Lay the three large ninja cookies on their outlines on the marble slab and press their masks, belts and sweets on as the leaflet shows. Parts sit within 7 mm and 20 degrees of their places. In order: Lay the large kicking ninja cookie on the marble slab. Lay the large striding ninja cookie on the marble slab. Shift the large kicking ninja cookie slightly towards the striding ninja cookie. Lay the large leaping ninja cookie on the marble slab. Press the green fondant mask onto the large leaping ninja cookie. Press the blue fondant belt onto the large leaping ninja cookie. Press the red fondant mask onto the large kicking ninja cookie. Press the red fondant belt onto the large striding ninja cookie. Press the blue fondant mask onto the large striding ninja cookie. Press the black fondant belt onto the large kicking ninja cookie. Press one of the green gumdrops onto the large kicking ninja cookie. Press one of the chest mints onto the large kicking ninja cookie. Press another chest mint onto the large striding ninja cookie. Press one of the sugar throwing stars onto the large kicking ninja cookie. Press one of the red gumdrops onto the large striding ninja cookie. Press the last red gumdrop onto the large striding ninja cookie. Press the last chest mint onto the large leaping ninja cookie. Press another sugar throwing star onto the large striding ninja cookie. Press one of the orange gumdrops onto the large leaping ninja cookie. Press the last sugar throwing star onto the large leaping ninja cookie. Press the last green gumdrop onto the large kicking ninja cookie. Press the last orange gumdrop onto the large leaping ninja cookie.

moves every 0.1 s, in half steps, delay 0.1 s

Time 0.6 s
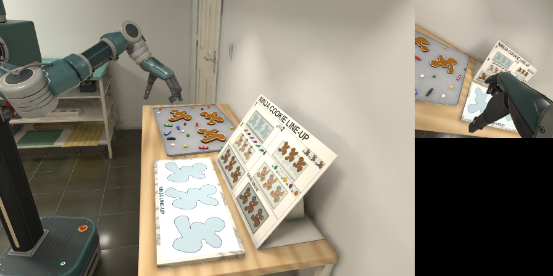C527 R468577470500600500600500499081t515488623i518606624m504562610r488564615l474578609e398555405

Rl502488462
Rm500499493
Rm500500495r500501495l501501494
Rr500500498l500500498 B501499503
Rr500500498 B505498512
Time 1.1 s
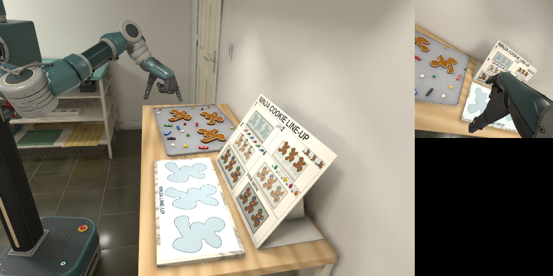C527 R468577470500600500600500499072t515488623i516605624m506543576r490539570l479539561e398555405

Rr500500498 B510496525
Rr500500498 B515494538
Rr500501499 B520492549
B524491558
B527490567
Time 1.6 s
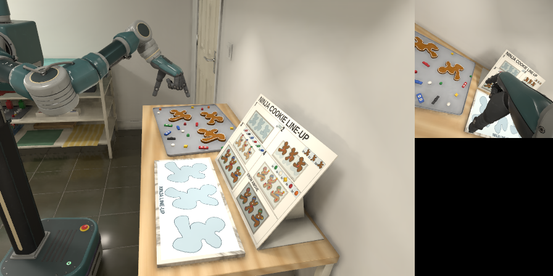C527 R475578483500600500600500508072t515488623i516605624m506544574r490539567l478539560e412555412

B529489574
Rr500500499 B531489578
B533489580
B533489581
B532488580
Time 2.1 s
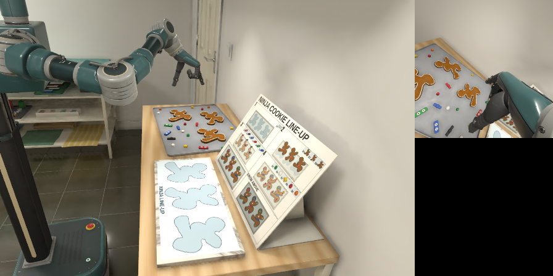C527 R487577521500600500594500534072t515488623i516605624m506544574r490540566l478539560e445555436

B531489577
B529489571
B525491563
B521492554
B517493544
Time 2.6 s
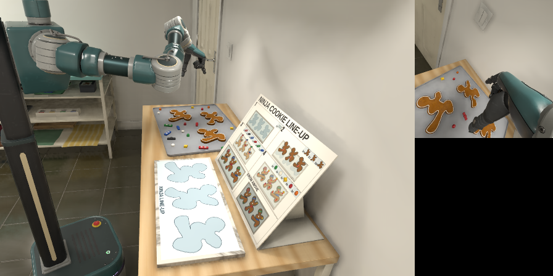C527 R489578562500600500581500558072t515488623i516605624m506544574r490540566l478539560e471555468

B513494533
B508497520
hold
hold
hold
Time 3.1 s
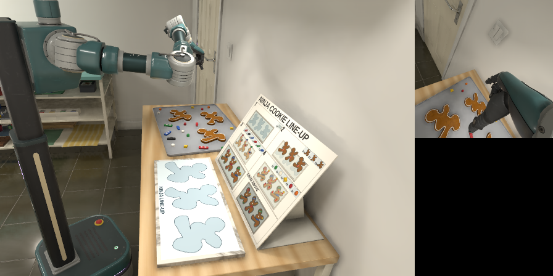C527 R487578578500600500575500566072t515488623i516605624m506544574r490540566l478539560e479555483

hold
hold
hold
hold
hold
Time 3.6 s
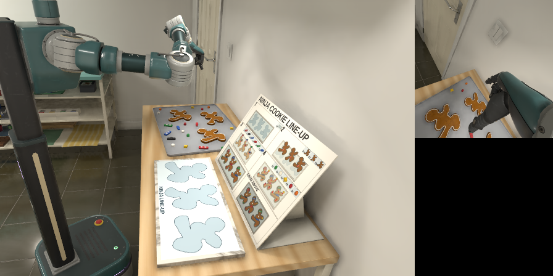C527 R487578577500600500575500566072t515488623i516605624m506544574r490540566l478539560e479555482

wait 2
R497500499
R497512499e500514500
R496528500e500530500
R496542502e500542500
R496542502e500544500
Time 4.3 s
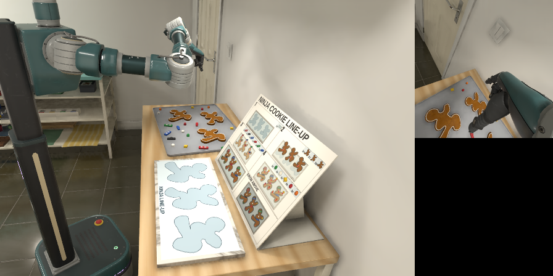C527 R487581577500600500575500566072t515488623i516605624m506544574r490540566l478539560e479558482

R498534501e500540500
R496518500
hold
hold
hold
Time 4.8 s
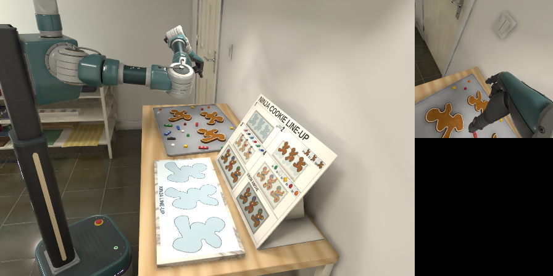C527 R487588577500600500575500566072t515488623i516605624m506544574r490540566l478539560e479565482

hold
hold
R498500501
R495502503500498500500
R492506506501496502500
R488512512503494505500
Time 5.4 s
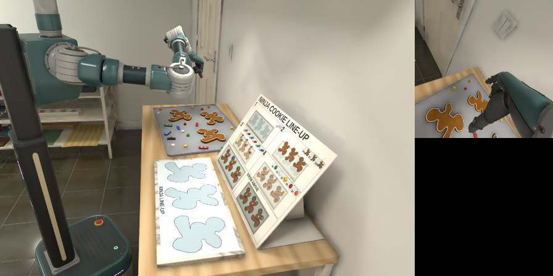C527 R486588578500600500575500567072t515488623i516605624m506544574r490540566l478539560e479566482

R485518516503494507500e499506503
R482524519503492507500e500504500
R478526523506488508500e499506503
R475530527508486512500e498510501
R470536530509486514500e498510501
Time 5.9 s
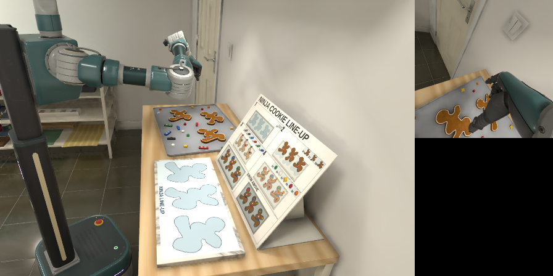C527 R482594583493600503569502573072t515488623i516605624m506544574r490540566l478539560e478567483

R466540531509486515500e498512501
R462540533513486518500e497514503
R461542536514486520500e496516502
R460544536516486521500e496516502
R457546535517488523500e496518502
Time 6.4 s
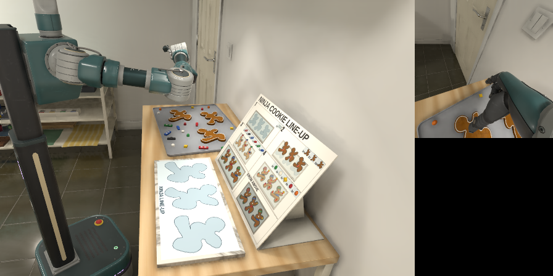C527 R473605592477597511558505581072t515488623i516605624m506544574r490540566l478539560e478570484

R457544535520490524500e496518502
R460542536523492525500e495520504
R461542536523494527500e495520503
R465540534526498528500e495522503
R471540533528502527500e495522503
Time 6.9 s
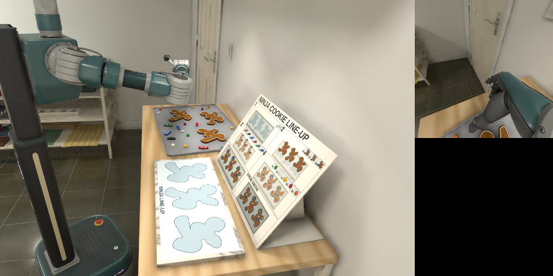C527 R463616602455586525550501586072t515488623i516605624m506544574r490540566l478539560e477574485

R479540530528506527500e493526503
R487536528530510526500e493524503
R497534526531514525500e492524502
R503528525532520527500e491526504
R508510527534528535500e489528505
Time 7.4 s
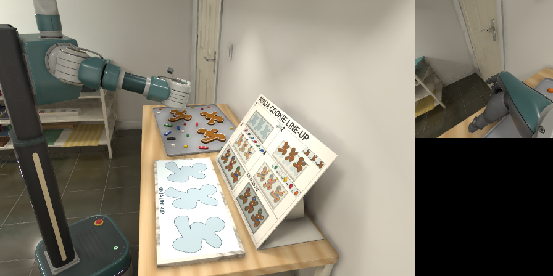C527 R459625611440563549558491581072t515488623i516605624m506544574r490540566l478539560e475580486

R504474531540536554500e487532506
R497424537549542581500e484538508
R493380532556540606500e482542508
R506360522557534619500e482538508
R520358504559526623500e480538509
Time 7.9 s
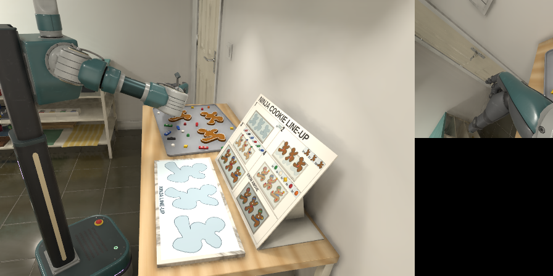C527 R461606620443493582581512557072t515488623i516605624m506544574r490540566l478539560e472588488

R532368488562518624500e479536507
R546388470564514625500e478536506
R557408456568512623500e478536506
R564430444569510620500e478536506
R567452436572508617500e478534506
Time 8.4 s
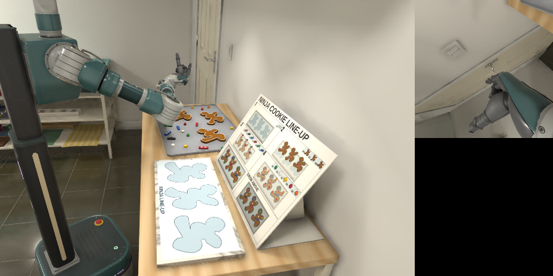C527 R475574613511419558549555568072t515488623i516605624m506544574r490540566l478539560e467596489

R566476432576508612500e477534506
R559496428578510607500e477532506
R552516427579512604500e476532505
R543528427581516599500e475532503
R533540428581518595500e475530503
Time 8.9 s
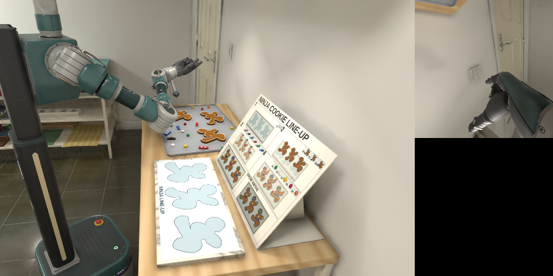C527 R494573592586450502511523597072t515488623i516605624m506544574r490540566l478539560e462605490

R521548431581522588500e476530500
R509552434578526583500e476528500
R500556438576530579500e476526500
R490556445572530575500e478522499
R480554456567530568500e482518499
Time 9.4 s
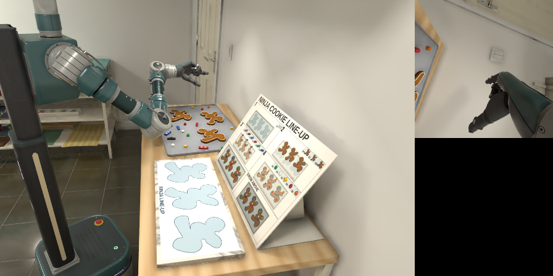C527 R499590574591533475535469588072t515488623i516605624m506544574r490540566l478539560e455612489

R473550471559530561500e489512501
R467544486552524555500e497504499
R463540502543518551500e507494497
R458536513534510546500e518482496
R455536521525504539500e528474494
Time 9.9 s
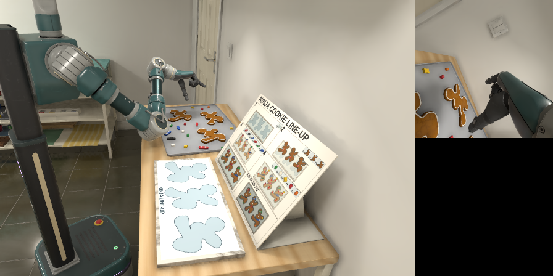C527 R490604569556582488570461560072t515488623i516605624m506544574r490540566l478539560e453615488

R455536523519502535500e532468492
R459536521513500534500e532466492
R462534513510502531500e529468491
R465532505506504528500e528470489
R470530501505506526500e524470491
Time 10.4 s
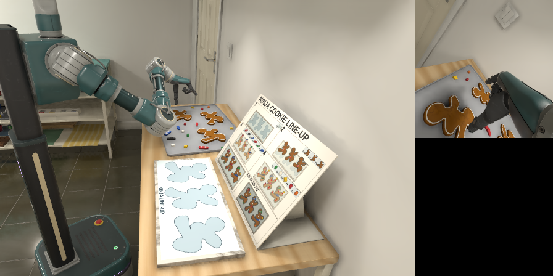C527 R479614575529596500581475553072t515488623i516605624m506544574r490540566l478539560e461607486

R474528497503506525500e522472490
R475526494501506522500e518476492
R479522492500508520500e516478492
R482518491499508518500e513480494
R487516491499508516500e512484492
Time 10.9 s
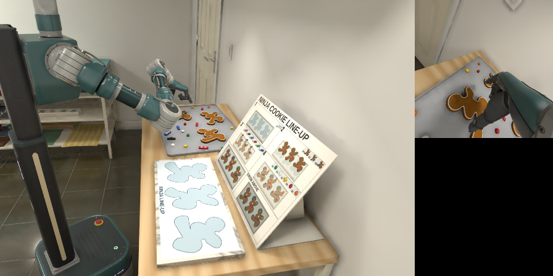C527 R472622574509600501588491548072t515488623i516605624m506544574r490540566l478539560e466601484

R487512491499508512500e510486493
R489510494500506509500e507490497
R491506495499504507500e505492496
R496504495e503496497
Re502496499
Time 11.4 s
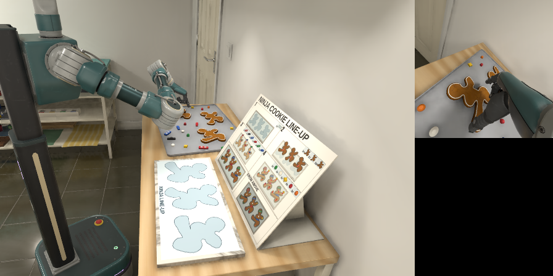C527 R470625572500600500590500543072t515488623i516605624m506544574r490540566l478539560e468597483

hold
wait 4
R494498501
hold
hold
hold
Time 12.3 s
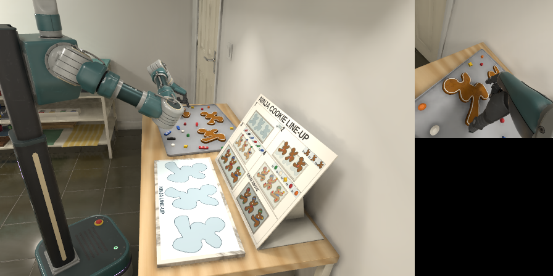C527 R470625572500600500590500543072t515488623i516605624m506544574r490540566l478539560e468597483

Rt500504501i500497501
R497504503i500496501
R497506508500502500500t500504501i500496501
R495508509t500505501i500494501
R495506509t500507502i500493502l501500499
R495508509t500503500i500497500l501500500
R497508508t500506501i500494501
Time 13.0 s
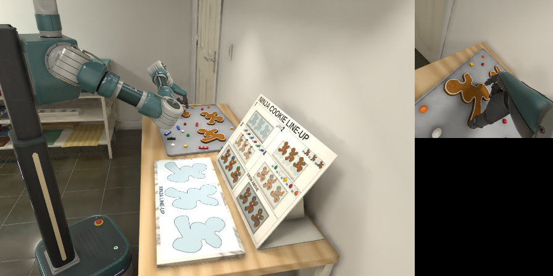C527 R469626573500600500591500542061t515495625i516598626m506544574r490540566l479539560e468598484

R497508508t500513501i500486501m500500497r500500497l500500498
R497508508t499499499i499502499m501500500r500500501l500500501
R497508508t500502500i500498500m501500500r500501500l500500499
R497508508499502498500t500492498i500510498m500500502r500500502l500500501
R497508508i500505499
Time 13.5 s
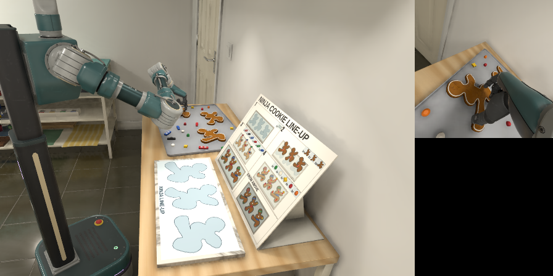C527 R469629575500600500591500542052t515501625i515592626m507544573r490540566l479539559e467599486

R495508509
R494508507t500498500
R496508506
R497508508
R497508508500502500500
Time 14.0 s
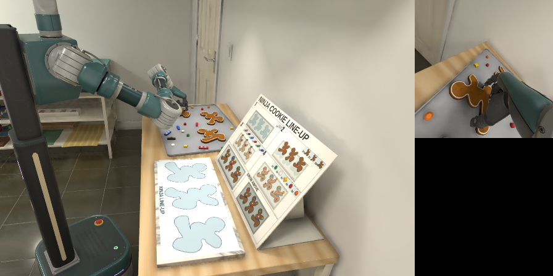C527 R469631577501600500591500541059t515496624i515597625m506544574r490540566l478539559e466600487

R497508508
R497508508
R496510506
R496510506
R497508503
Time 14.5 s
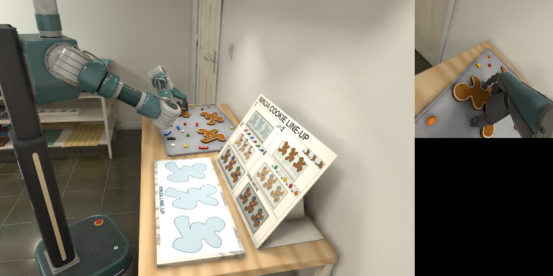C527 R469633579500600500591500541059t515496625i515597625m506544574r490540566l478539559e465600489

R498506501
R497498499
hold
hold
hold
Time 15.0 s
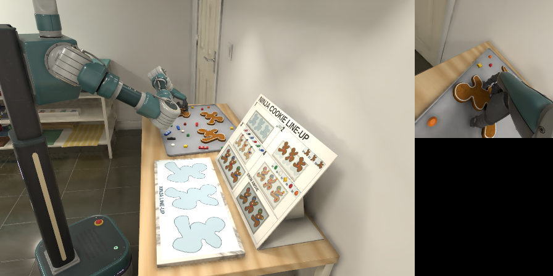C527 R469634580501600500591500541059t515496625i515597625m506544574r490540566l478539559e464601489

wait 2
R497502499t500505500i500494500
R497504499
Ri500494500
R497504499500500500500t500504500i500493501
Rt500505500i500493501
Ri500493500
Rt500505500
Rt500505500
Rt500505500i501493500
